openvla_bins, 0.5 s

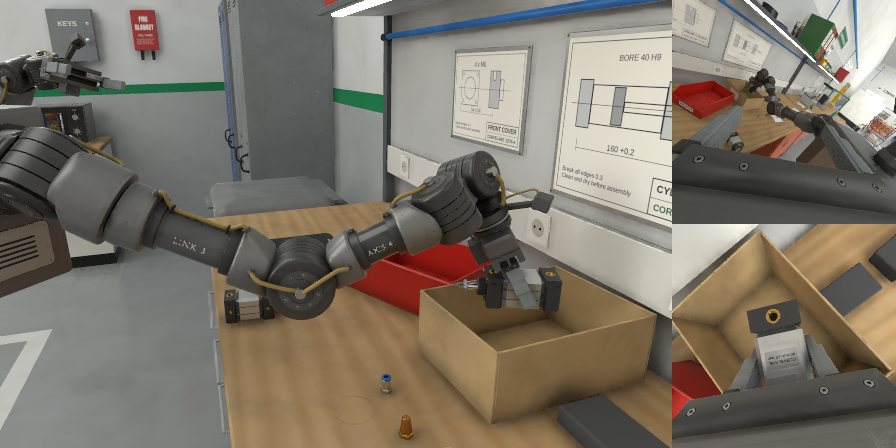R 302 108 799, 48 85 20, -16 31 -94, 54. L -518 -313 1064, 80 23 -55, -56 -4 -83, 110. Camera 506, -2 -95 -31

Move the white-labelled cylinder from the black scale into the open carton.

137 206 135 128 132 129 101 128 128 128 128 128 128 255
